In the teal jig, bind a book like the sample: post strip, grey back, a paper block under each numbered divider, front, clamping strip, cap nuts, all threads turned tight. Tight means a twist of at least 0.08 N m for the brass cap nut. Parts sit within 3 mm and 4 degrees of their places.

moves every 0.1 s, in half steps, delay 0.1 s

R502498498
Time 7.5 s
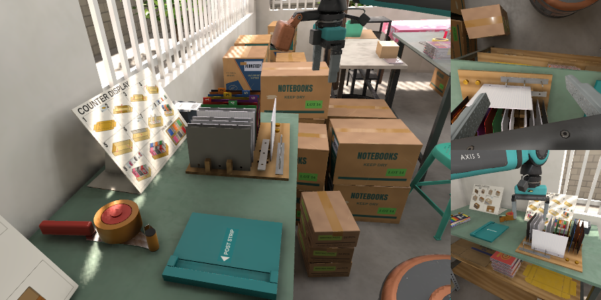C531 R568565455500600500508500400110

E510503
E536509
E569518
E599525
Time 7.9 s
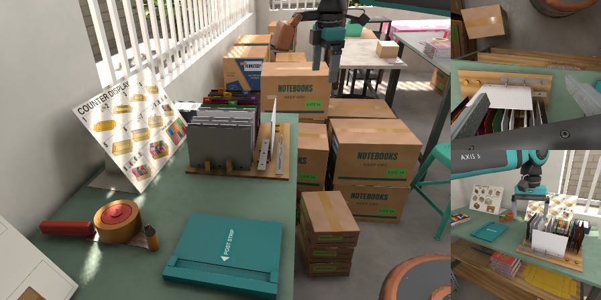C531 R568565455500600500508500400110

E613529
E606527
E579520
hold
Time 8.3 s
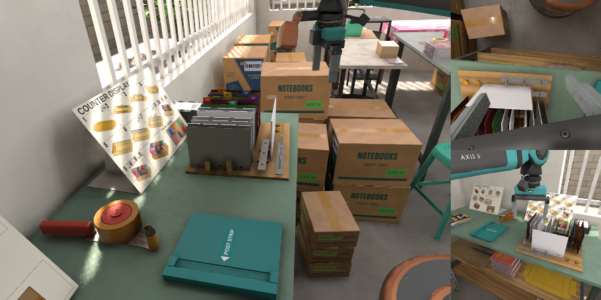C531 R568565455500600500508500400110

hold
hold
hold
hold
hold
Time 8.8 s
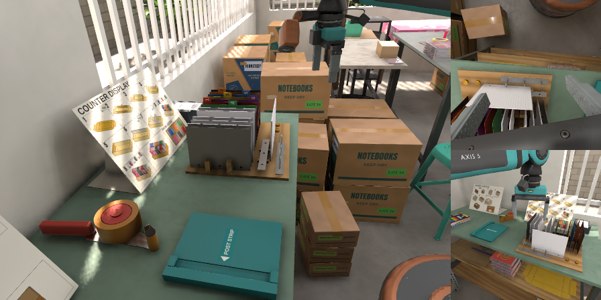C531 R568565455500600500508500400110

hold
B503498500
B513491500
B526481500
B538473500
B544468500
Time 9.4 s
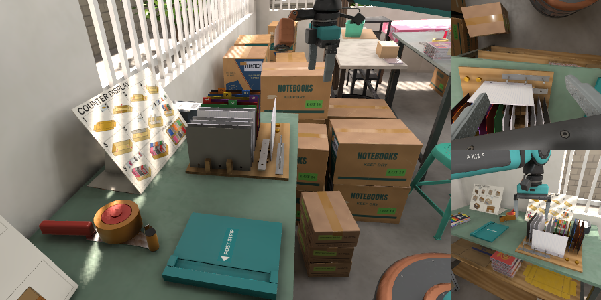C531 R563564458500600500508500400110

B545468500
B540471500
B531478500
B518488500
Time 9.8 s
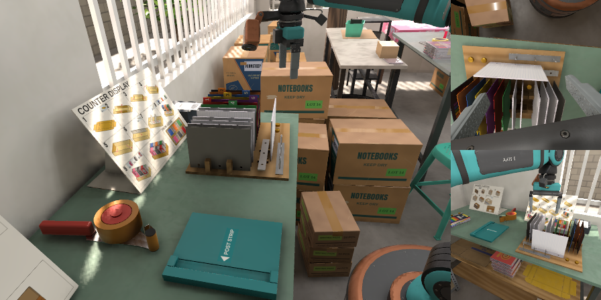C531 R543565470500600500508500400110

hold
hold
hold
hold
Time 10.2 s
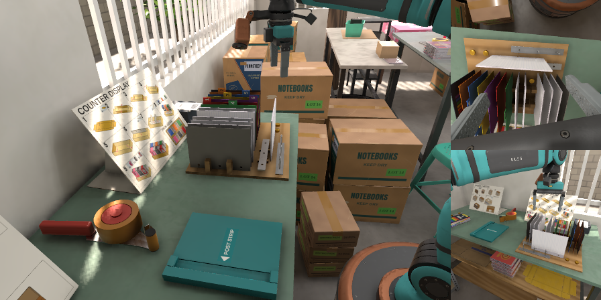C531 R539564472500600500508500400110

hold
hold
hold
E498501
E483505
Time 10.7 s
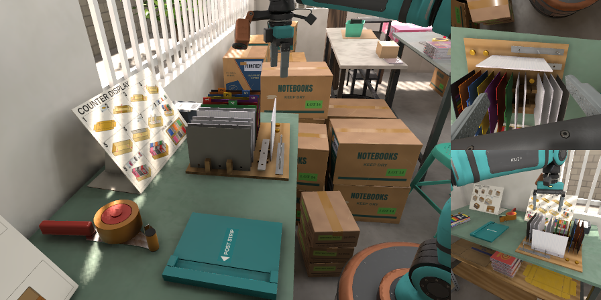C531 R539565472500600500508500400110

E454512
E418521
E388529
E370534
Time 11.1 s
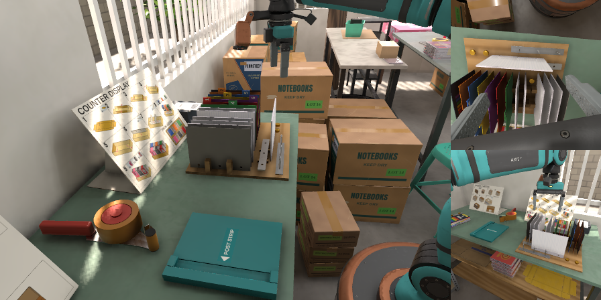C531 R539565472500600500508500400110

E370534
E385530
E417522
hold
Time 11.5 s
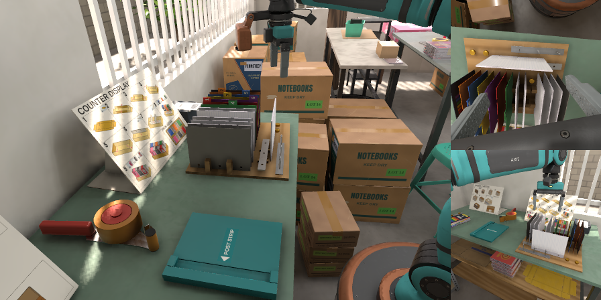C531 R539565472500600500508500400110

hold
hold
hold
hold
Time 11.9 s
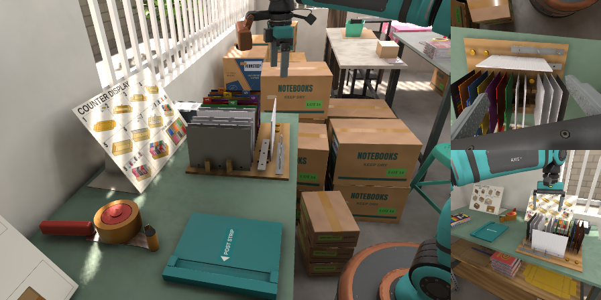C531 R539565472500600500508500400110

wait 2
R521484492500506500500
R539468485500512500500
R566448475500522500500
R584434469500528500500
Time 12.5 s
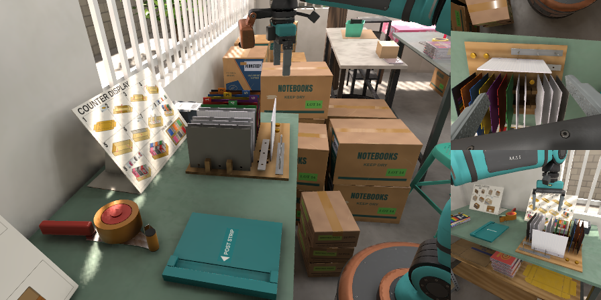C531 R542563471500600500505500400110

R595428465500532500500
R598424463502532500500
R588432465502530500500
R575442471500526500500
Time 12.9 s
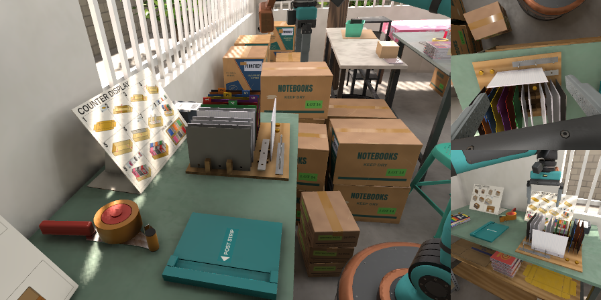C531 R556552466500600500488500401110

R550462481
R528478489
hold
hold
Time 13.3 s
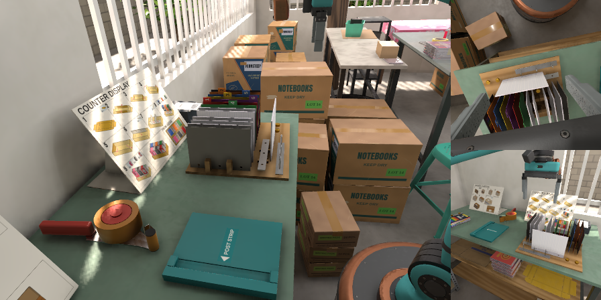C531 R563546463500600500479500402110

hold
hold
hold
R503496497
R505496497
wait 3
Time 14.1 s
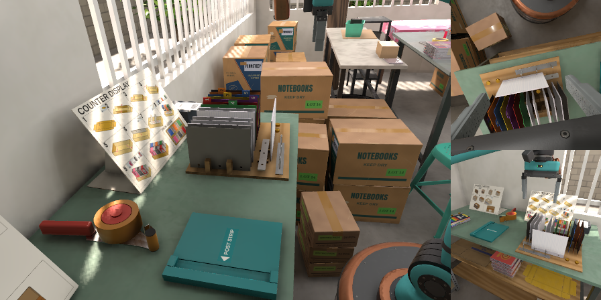C531 R564546463500600500479500402110

hold
R502504498500508500460
R499512496498518500460
R497522495494530501460
R494532493492538502460
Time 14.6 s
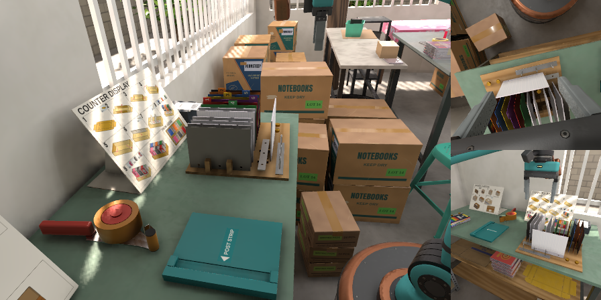C531 R564546463500600499476499403079

R494538493492544502460
R492540494490548501473
R491542493490552502500
R490542494489552501500
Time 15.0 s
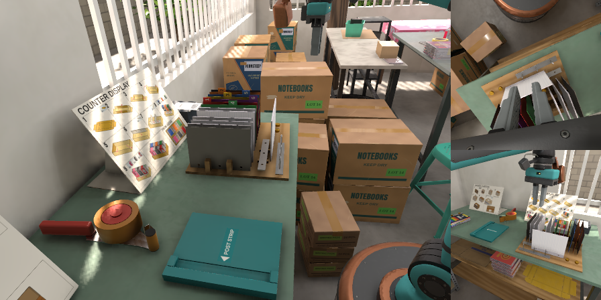C531 R562552462499600495455495411018

R492544493489552502500
R491544494489552502500
R491544495490552503500
R490542495490552501500
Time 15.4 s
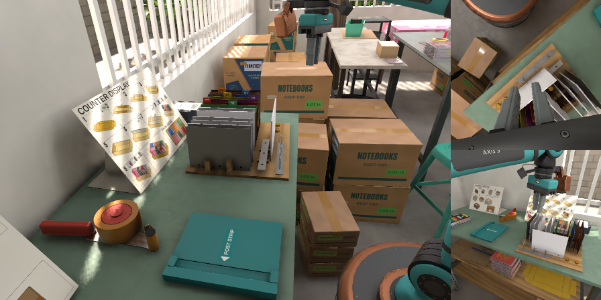C531 R561559462496599490432490427018

R491542495490552502500
R490542494490552502500
R490542493490554503500
R490544494490554501500
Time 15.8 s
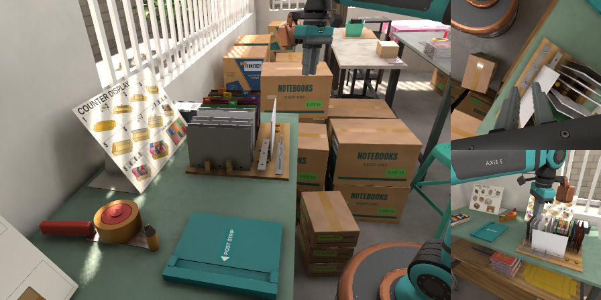C531 R559566461492599486415486449018

R489544494490552502500
R489544495490552502500
R489542496490552503500
R490542497489552501500
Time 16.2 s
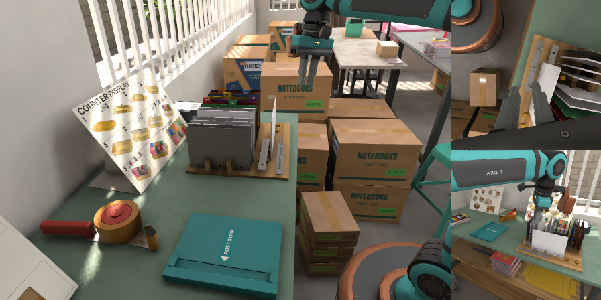C531 R557573460487598484404483476018

R491542496489552502500
R490544497490552501500
R490544497490552501500
R490544496490552502500
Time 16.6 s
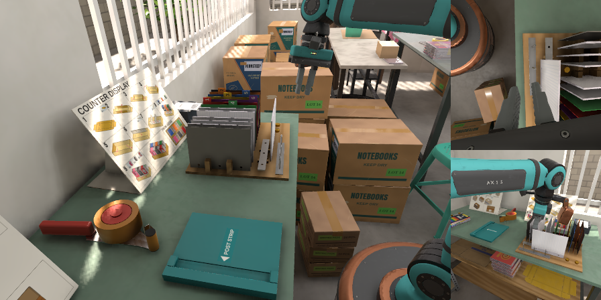C531 R555580460481597483402482505018

R490542497490552503500
R490542497490552503500
R489542496490552502500
R489542497490552501500
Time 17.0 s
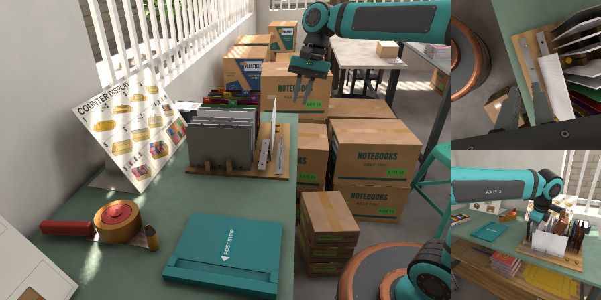C531 R553587460476596483407482533018

R489544498490552501500
R488542499490554502500
R490544498490554503500
R490542499489552502500
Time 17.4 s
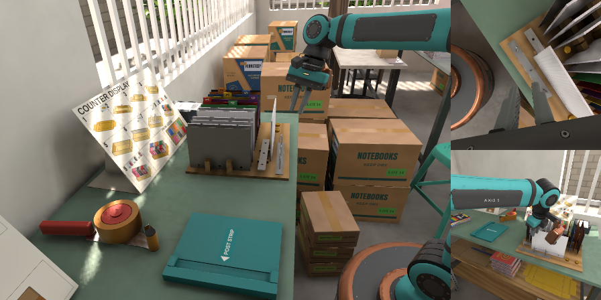C531 R551594460471594486421484559018

R492544499490552503500
R490542498488552502500
R490544498490552501500
R490542499490552502500
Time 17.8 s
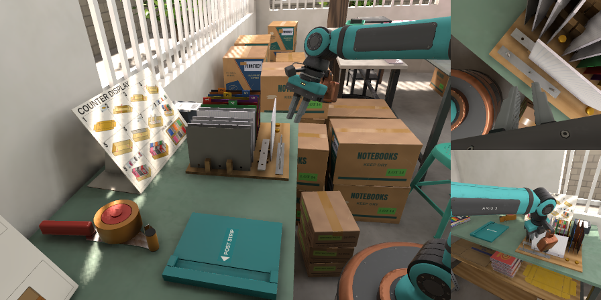C531 R549602460466593489441487579018

R490544500490552503500
R491542499489552502500
R492544498490552501500
R492542498490552502500
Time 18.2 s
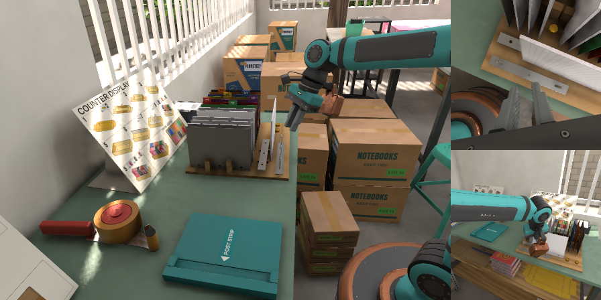C531 R547609460463593494465492593018

R492542499491550501500
R492538499491548501500
R494534500491542502500
R496528499494534501500
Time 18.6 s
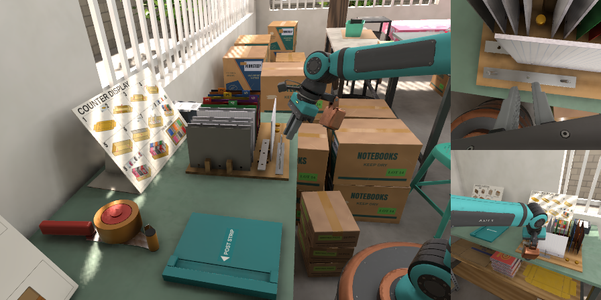C531 R546616460462592500492497600018

R498518500496522501500
hold
hold
hold
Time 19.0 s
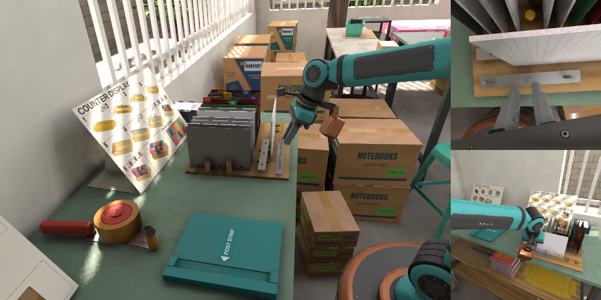C531 R545619460461592503507500600018

hold
R498508500
R492520500
R488534502
R484540501
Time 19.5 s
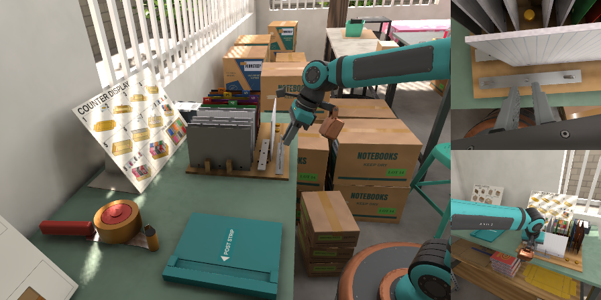C531 R544621460461592503507500600018

R486540501
R486536499
R492524500
hold
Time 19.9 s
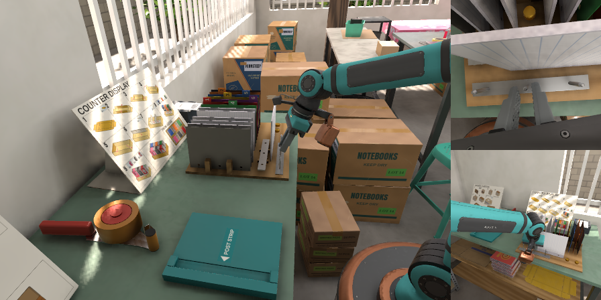C531 R542627460461592503507500600018

hold
R500498500500500500482
hold
hold
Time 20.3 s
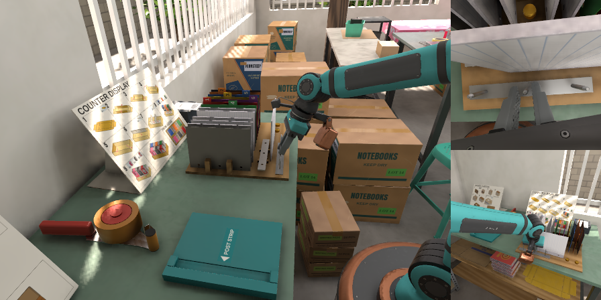C531 R541629460461592503507500600013

R502498498
R502494498
R502482498
R502462498
R502434500
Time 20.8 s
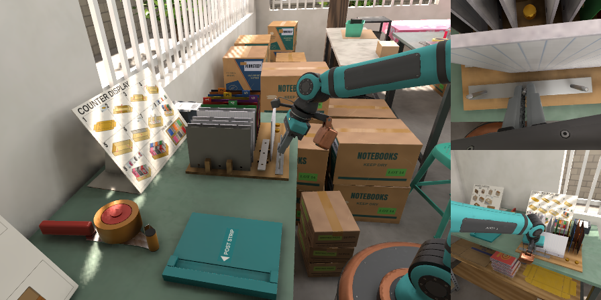C531 R541628460461592503507500600005

R502410498
R502384500
R502366498
R502354498
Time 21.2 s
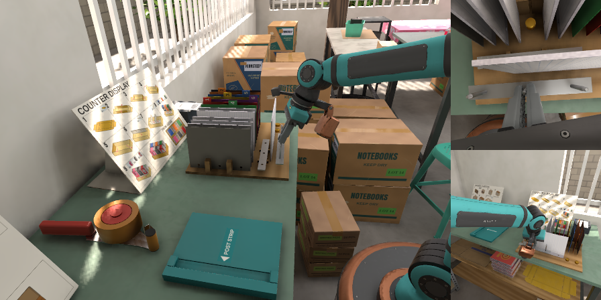C531 R541617460461592503507500600005

R502350498
R498358490500498502500
R493372480500492500500
R482400459500484500500
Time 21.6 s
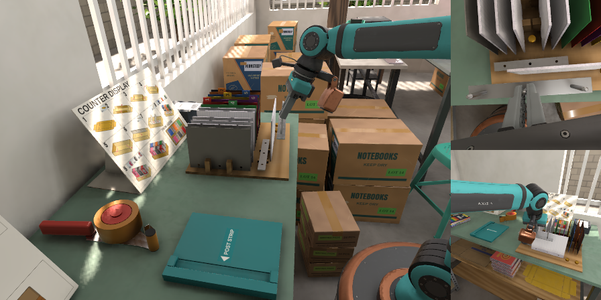C531 R541595460461592503507500600005

R471430438500476500500
R460466413500466502500
R451494390500458502500
R445514377500452502500
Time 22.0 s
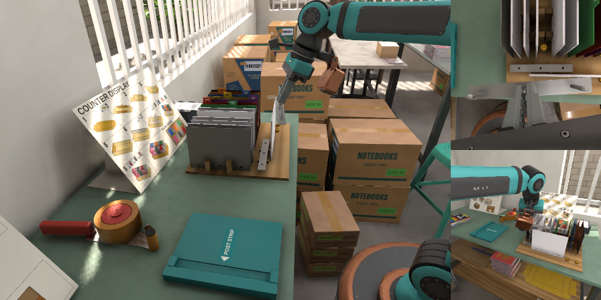C531 R537582452462592499497500600005

R443522370500448500500
R443526368498446499500
R442526368497446501500
R443528369497446501500
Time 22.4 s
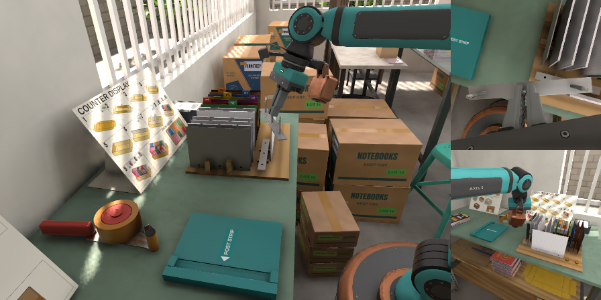C531 R528584433463592489471499596005

R442530369499448502500
R444536369499448502500
R443542370499448502500
R445550372499448502500
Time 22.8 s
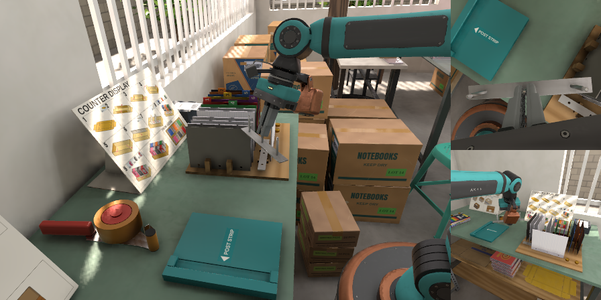C531 R519589413467592479446500584005

R444558373499448499500
R446564373500448500500
R446568374500450500500
R447570374498450501500
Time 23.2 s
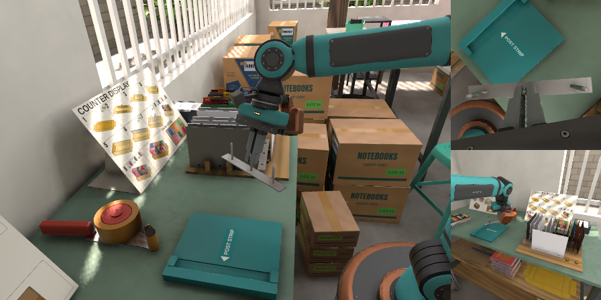C531 R510598394475592471425500566005

R447570376498450501500
R448572376498450501500
R447572377498450501500
R450570382498452501500
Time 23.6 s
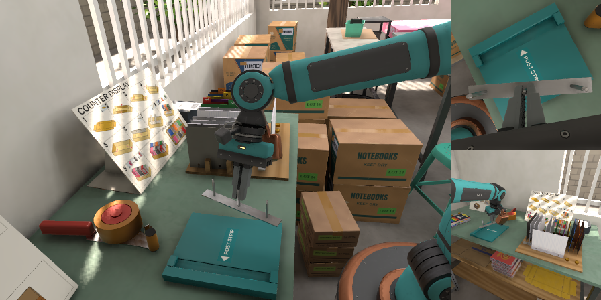C531 R501609375483592465410500544005

R453566389498454501500
R460556404500460500500
R467546422500468500500
R477530448500478500500
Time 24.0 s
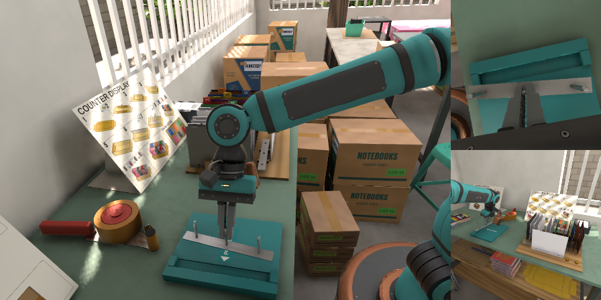C531 R494619357492592462402500520005

hold
hold
hold
hold
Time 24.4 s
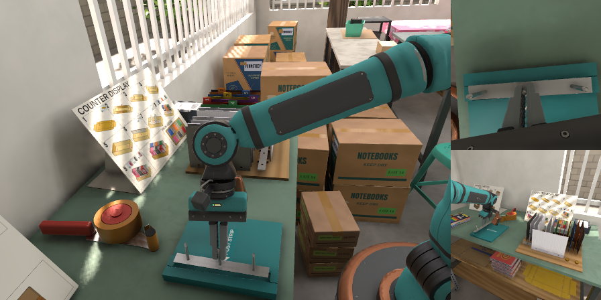C531 R491623351496592462401500511005

hold
hold
R502498502
hold
R500498502
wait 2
R502500502
